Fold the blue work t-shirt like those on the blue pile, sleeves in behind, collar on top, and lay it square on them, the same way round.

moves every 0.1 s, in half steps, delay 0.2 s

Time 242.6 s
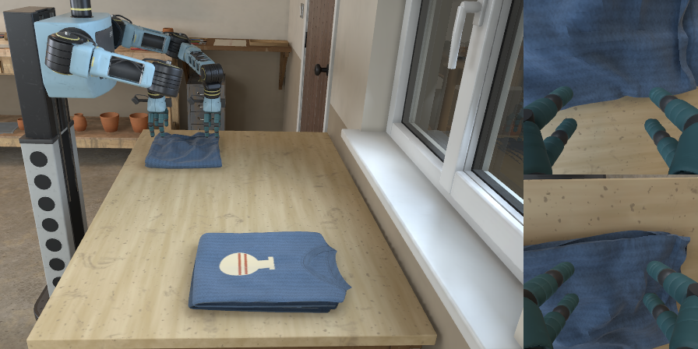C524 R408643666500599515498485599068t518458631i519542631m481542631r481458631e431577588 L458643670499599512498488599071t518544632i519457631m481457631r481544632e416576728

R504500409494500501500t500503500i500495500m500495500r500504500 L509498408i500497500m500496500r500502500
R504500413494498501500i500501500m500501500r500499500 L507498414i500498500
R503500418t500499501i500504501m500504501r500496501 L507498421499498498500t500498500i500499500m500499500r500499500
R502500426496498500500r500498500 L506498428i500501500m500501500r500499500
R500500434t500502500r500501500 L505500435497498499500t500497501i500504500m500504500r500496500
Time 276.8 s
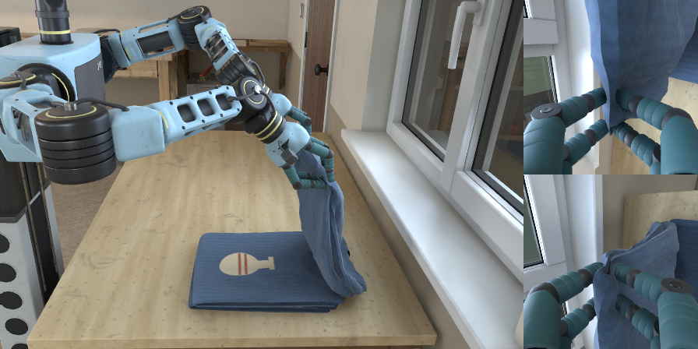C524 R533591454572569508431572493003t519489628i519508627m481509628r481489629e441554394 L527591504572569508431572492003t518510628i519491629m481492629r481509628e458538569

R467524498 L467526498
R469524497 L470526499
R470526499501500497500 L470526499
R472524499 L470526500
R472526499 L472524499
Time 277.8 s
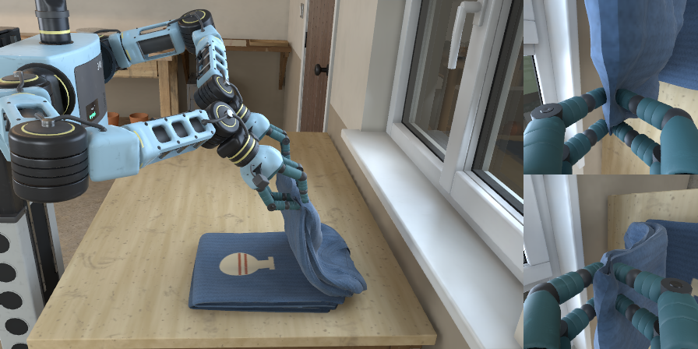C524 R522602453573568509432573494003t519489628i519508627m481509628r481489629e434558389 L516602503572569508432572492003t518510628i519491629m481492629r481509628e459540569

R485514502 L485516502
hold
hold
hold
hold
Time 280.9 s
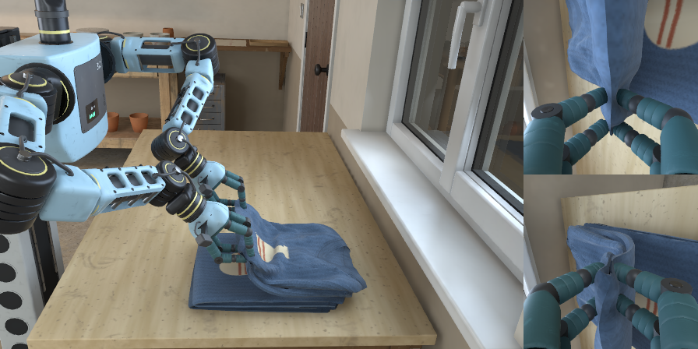C524 R496632450571570508430572494003t519489628i519508627m481509628r481489629e421566384 L491632499571570508431572492003t518510628i519491629m481492629r481509628e461555560

R460534497 L460534497
R460532497499500503500 L460534497499500503500
R461530496499500503500 L461530496499500503500
R463526495499500503500 L463528495497500504500
R464524497499498503500 L464524497498500505500
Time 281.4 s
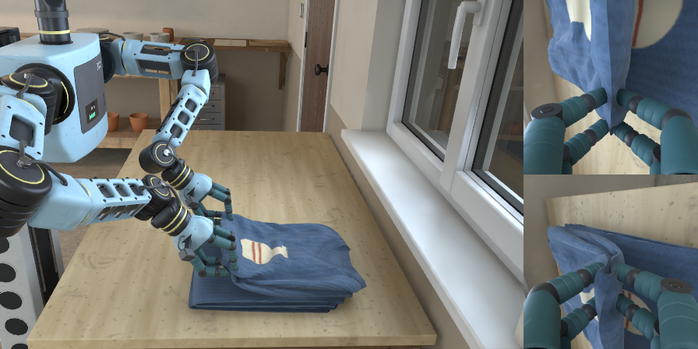C524 R488640449570571507429570494003t519489628i519508627m481509628r481489629e420567383 L483640498570571508430571492003t518510628i519491629m481492629r481509628e461560556

R464522497500498504500 L466522496
R467518498 L467520498
R469516497499500503500 L469518497499500503500
R471514498497500504500 L471516498
R474512498 L475512500499498503500
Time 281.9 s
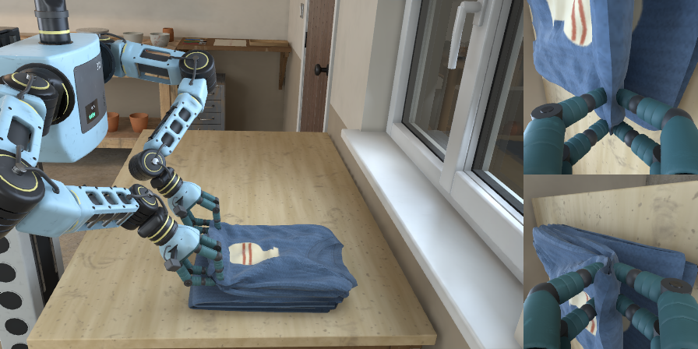C524 R481645448568573508427568493003t519489628i519508627m481509628r481489629e417568383 L476645497568573507428569491003t518510628i519491629m481492629r481509628e460564554

R482508501 L482508501
R489504501
hold
hold
hold
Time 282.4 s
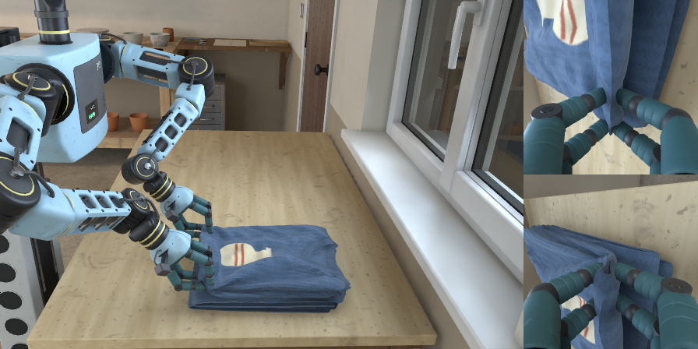C524 R477648447567574507426567493003t519489628i519508627m481509628r481489629e416568382 L471648497567574508427567491003t518510628i519491629m481492629r481509628e460567553

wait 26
R496500500 L496500502
R494500501500500500500 L496500500500502500500
R491500500 L493502499
R488500500500502500500 L491502500
R488502500 L491502500498502501500
R488502500500502500500 L491502500
R488502500 L491502500498502501500
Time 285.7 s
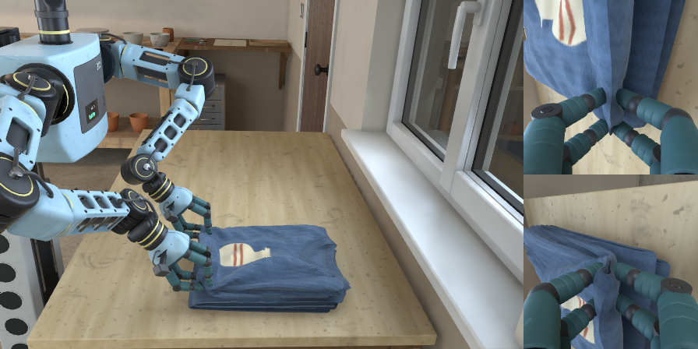C524 R476648447567574507426567493003t519489628i519508627m481509628r481489629e415568382 L471648497567574507427567492003t518510628i519491629m481492629r481509628e459567552

R490502499 L491502500500502500500
hold
hold
hold
hold
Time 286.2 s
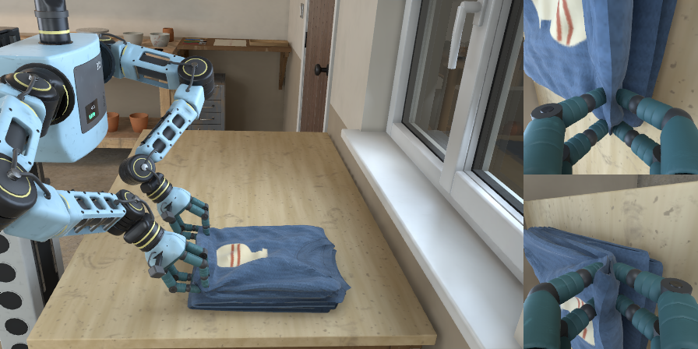C524 R474649447567574507426567494003t519489628i519508627m481509628r481489629e415568382 L469649496567574506426567493003t518510628i519491629m481492629r481509628e459568552

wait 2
R496498502 Lt501480489i500532477m500532477r500469478
Rt500522488i500470480m500468478r500534476 Lt501482491i500529480m500529480r500471481
Rt500520489i500472482m500470480r500532478 Lt501485493i500526484m500526484r500475485
R496498502500502500500t500520490i500473483m500471481r500531480 L497498504501500502500t500486494i500524486m500524486r500476487
Rt500514494i500480490m500478488r500524487 Lt500490497i500518491m500517491r500483492
Rt500502500i500497499m500495498r500507497 Lt500500501i500502498m500502498r500498499
R499496503t500494502i500509503m500507502r500494501 L499498503t501507502i500492501m500491501r500509502
Rt499493502i500511503m500509502r500493501 Lt501508502i500490502m500489502r500511503
Rt499493502i500511503m500509502r500493502 Lt500507501i500490502m500489502r500510502
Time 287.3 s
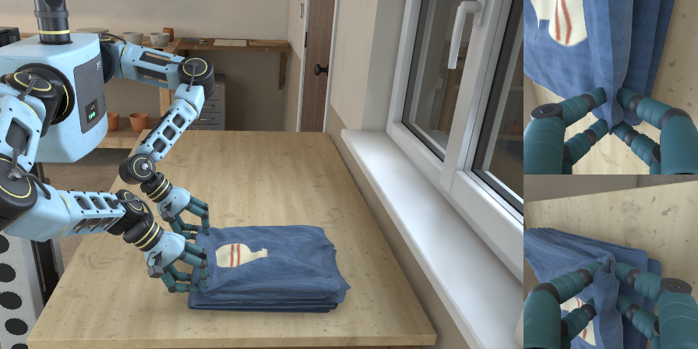C524 R474649447566574506426567495004t519488629i519509628m481510629r481488630e415568382 L469649497566575507426566493005t518512629i519490629m481491629r481509629e459568552

Rt500494501i500508501m500509501r500493501 Lt500505501i500493501r500507501
R499498503t500497500i500504500m500504500r500496500 L501498502
R501496502t500497500i500503500m500503500r500496500 L501496502t500503500i500496500m500496500r500504500
hold
R501494502t500496500i500504500m500503500r500496500 L501494502t500504500i500496500m500496500r500504500
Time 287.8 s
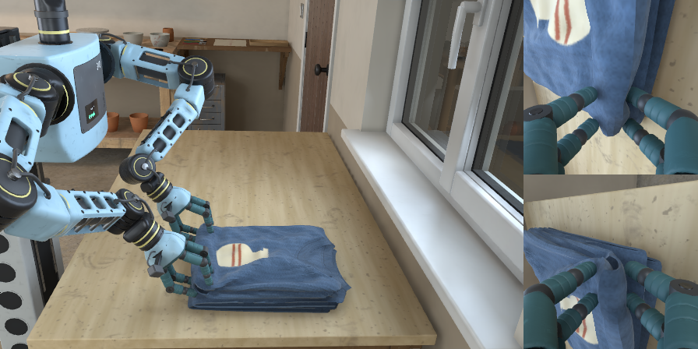C524 R474648447566574506426567495026t518479631i519521631m481522631r481479631e415568382 L469649497566575507426566493025t519521631i519479631m481480631r481520631e460567553

R501494502 Lm500497500
R502494504t500495500i500505500m500505500r500495500 L502494504t500505500i500496500m500495500r500505500
R504494503r500497500 L504494503
R504494503t500496500i500505500m500505500r500495500 L504494503t500504500i500495500m500495500r500505500
R504494503r500497500 L504494503t500503500
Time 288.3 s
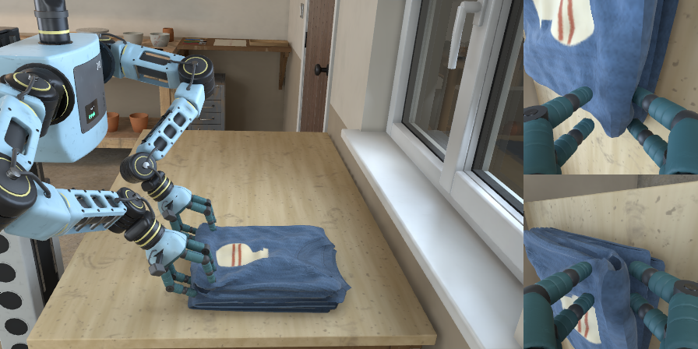C524 R475648447567574506426567495035t518474631i519525631m481525631r481474631e415568382 L470648497566575507426566493035t519525631i519475631m481475631r481525631e460567553

R504492503t500496500i500505500m500504500r500495500 L504492503t500504500i500495500m500495500r500505500
R504492503m500503500 L504492503
R504492503 L504492503
Lm500499500r500501500
R501496502
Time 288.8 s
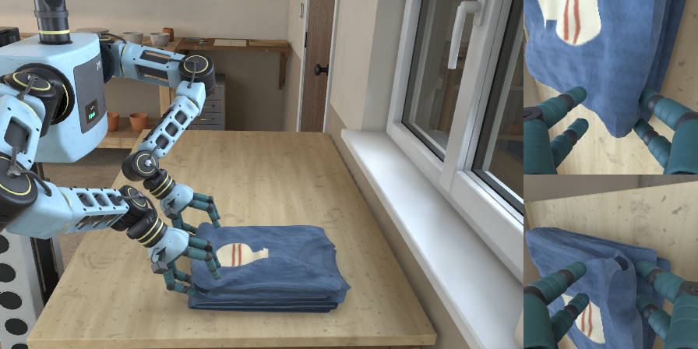C524 R476647447566574506426567495047t518468631i519532631m481532631r481468631e415568382 L471647497566575506426566493047t519532631i519468631m481468631r481532631e460566554

hold
hold
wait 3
B492500500
B477500500
L494496501499500498500 B461500500
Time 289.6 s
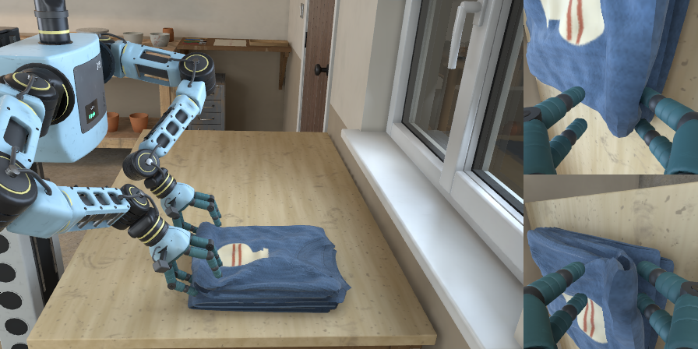C524 R477646447566574506426567495049t518468631i519533631m481533631r481467631e415568382 L472646497566575507426566493049t519533631i519467631m481467631r481533631e460566554

B450500500
B447500500
L498500501 B451500500
B463500500
B480500500
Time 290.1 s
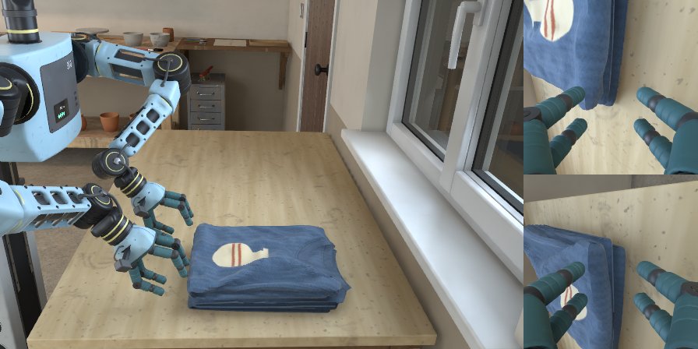C524 R459646446567574506426567495049t518468631i519533631m481533631r481467631e395568381 L454646496566574506426567493049t519533631i519467631m481467631r481533631e440566553

hold
hold
hold
hold
hold
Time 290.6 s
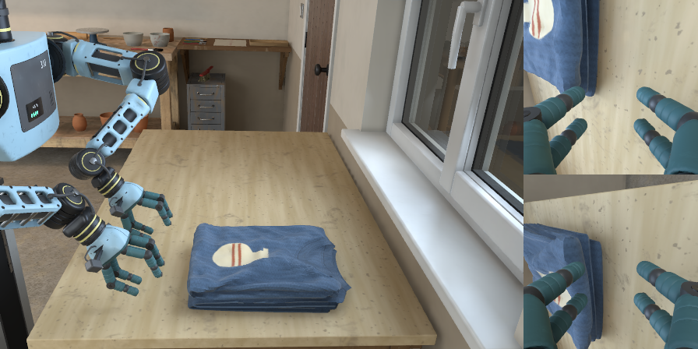C524 R447646446566574506426567495049t518468631i519533631m481533631r481467631e386568381 L442646496566575506426567493049t519533631i519467631m481467631r481533631e430566553

hold
hold
hold
hold
hold
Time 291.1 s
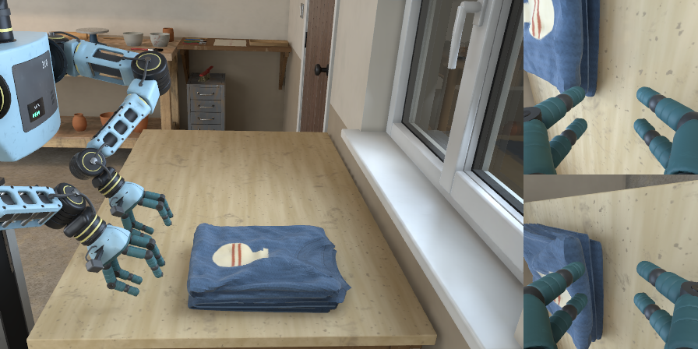C524 R447646446567574506426567495049t518468631i519533631m481533631r481467631e386568381 L442646495566574506426567493049t519533631i519467631m481467631r481533631e430566553

hold
R502490504502504504500t500499500m500501500 L498494508499500503500t500501500i500499500m500499500r500501500
R506482506504510507500t500497500i500502500m500502500r500498500 L498492513498500505500t500503500i500497500m500498500r500502500
R509474509508514510500 L497488520498500505500
R509470511509516511500t500497500i500503500m500503500r500497500 L496486523498500508500t500503500i500497500m500497500r500503500
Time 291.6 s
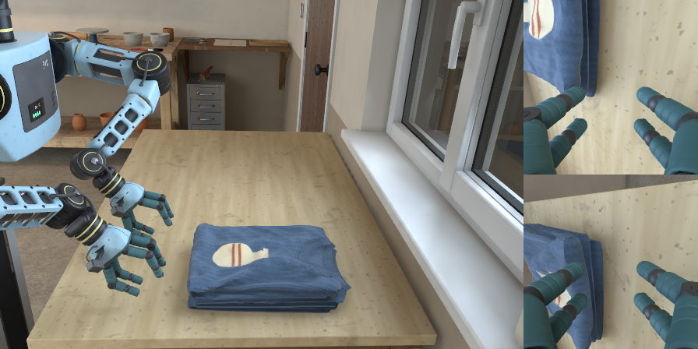C524 R447646446566575506425566496049t518467631i519533631m481533631r481467631e386568381 L442646496566575506426566493049t519533631i519467631m481467631r481533631e430566553

R510468510509518513500m500503500 L496484525498500508500m500497500r500503500
R511464512509520516500t500497500i500504500m500504500r500496500 L497482527499500510500t500503500i500496500m500496500r500504500
R514462513509522516500 L498482529499502510500i500497500
R514460513511522517500t500496500i500504500m500504500r500496500 L497480531498502513500t500504500i500496500m500496500r500504500
R517460514512524518500i500503500r500497500 L498478533498500513500i500497500
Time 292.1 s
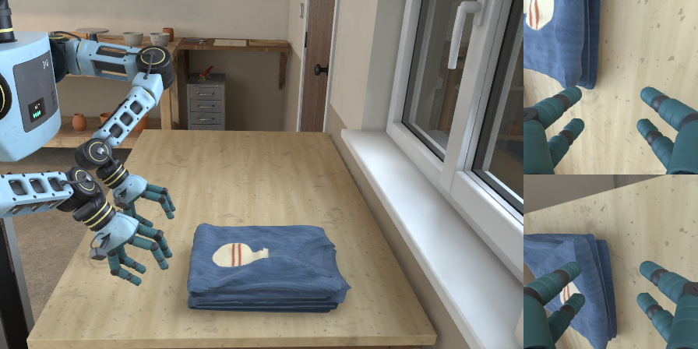C524 R449640447560580503420560508056t518463631i519536631m481536631r481464631e388567381 L442643500562578505422562492057t519537631i519464631m481463631r481537631e431563559

R518458515512526518500t500496500i500505500m500505500r500495500 L496478534496500514500t500504500i500495500m500495500r500505500
R519456517513528520500 L497476536498500513500t500503500
R520454519513528520500t500496500i500505500m500505500r500495500 L497476536496502514500t500505500i500495500m500495500r500505500
R522454520514528522500 L498476538497500515500e492470555
R522454520514530522500t500495500i500505500m500505500r500495500 L499474539497500515500t500504500i500496500m500496500r500504500e489468554
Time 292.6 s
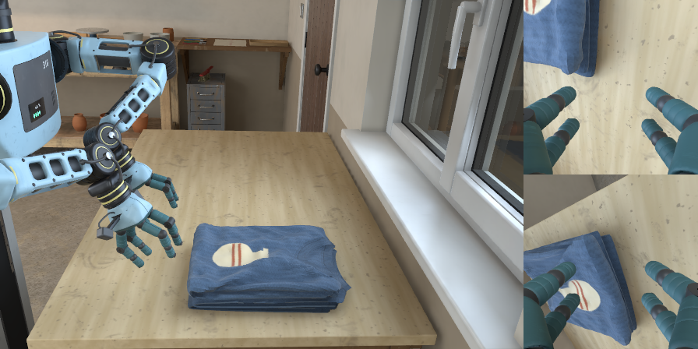C524 R453632450550587501417548528067t518458631i519542631m481542631r481458631e393565383 L441639506554584503417554492068t519542631i519458631m481458631r481542631e432559570

R523454521513532520500 L499474539499500514500i500497500m500497500r500503500
R523454521510536518500t500495500i500505500m500505500r500495500 L499474539499502514500t500504500i500496500m500496500r500504500
R525454525508538514500 L497474540499502514500
R527454524508540514500t500496500i500504500m500505500r500495500 L498472542500502516500t500504500i500496500m500496500r500504500
R528454526508540514500i500503500 L498472542500502516500
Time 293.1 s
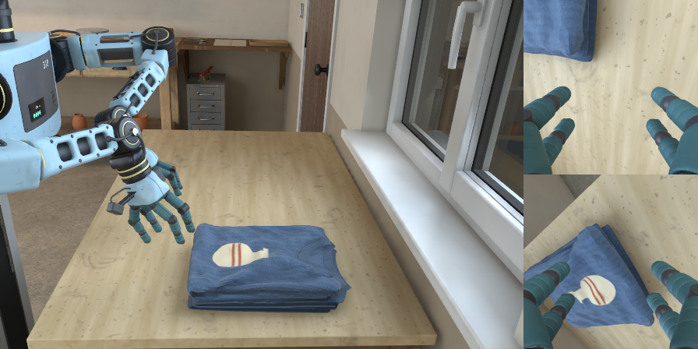C524 R458623453537593500420531550079t518452631i519548631m481547631r481452631e402562386 L441634514545589501411545492078t519548631i519453631m481453631r481547631e430553581

R528456526508540514500t500496500i500505500m500505500r500495500e550480536 L500472541502502515500t500503500i500496500m500496500r500504500
R526456527507540512500e549480539 L500474541502502515500
R526458527505540513500t500496500i500505500m500504500r500496500 L500474541502502515500t500504500i500496500m500496500r500504500
R526458527505538513500 L500474541500502516500
R529460527507538512500t500496500i500504500m500504500r500496500 L501472538499502514500t500504500i500496500m500496500r500504500
